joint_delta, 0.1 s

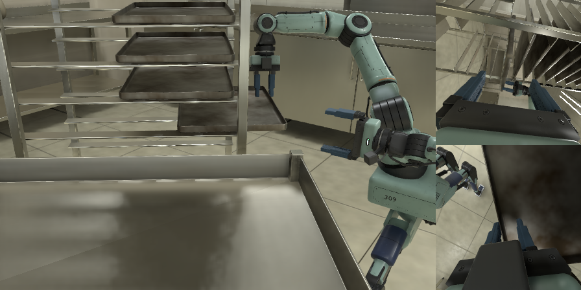R joints -25 -44 -59 89 -32 88 -86, 20 -561 902, 20 16 -97, 65 -76 1, 36. L joints 11 56 66 131 -24 -28 -144, 188 -258 892, 10 -100 1, -2 1 100, 94. Torso joints 156. Camera 1202 145 1297, -73 -56 -39, -61 80 0

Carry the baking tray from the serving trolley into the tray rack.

R535490538547489455513499 L501501501500499500500500
